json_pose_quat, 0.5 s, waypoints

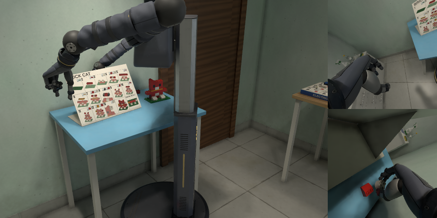R 559 -324 54, 24 -9 -97, 34 94 -1, 26, tips 16 27 124, 23 67 125, 6 68 125, -10 40 63, -21 39 58. L 291 449 373, 0 0 -100, -94 34 0, 31, tips 15 -15 124, 15 -78 125, 6 -43 74, -10 -40 66, -21 -40 59. Base. Camera -214 1351 722, 14 -91 -39, -99 -15 -1
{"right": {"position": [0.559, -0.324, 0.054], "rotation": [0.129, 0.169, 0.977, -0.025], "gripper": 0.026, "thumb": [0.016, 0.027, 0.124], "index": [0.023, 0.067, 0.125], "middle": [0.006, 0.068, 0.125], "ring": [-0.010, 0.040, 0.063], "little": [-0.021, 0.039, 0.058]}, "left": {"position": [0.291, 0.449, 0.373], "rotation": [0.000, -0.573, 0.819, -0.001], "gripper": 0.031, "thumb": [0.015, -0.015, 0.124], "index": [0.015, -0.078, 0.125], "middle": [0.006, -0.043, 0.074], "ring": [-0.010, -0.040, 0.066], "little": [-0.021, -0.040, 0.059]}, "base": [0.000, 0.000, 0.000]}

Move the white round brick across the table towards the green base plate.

{"right": {"position": [0.480, -0.394, 0.057], "rotation": [0.164, 0.085, 0.983, -0.013], "gripper": 0.011, "thumb": [0.016, 0.039, 0.121], "index": [0.023, 0.063, 0.124], "middle": [0.006, 0.061, 0.123], "ring": [-0.010, 0.040, 0.059], "little": [-0.021, 0.039, 0.054]}, "left": {"position": [0.291, 0.449, 0.374], "rotation": [0.001, -0.573, 0.819, -0.001]}}
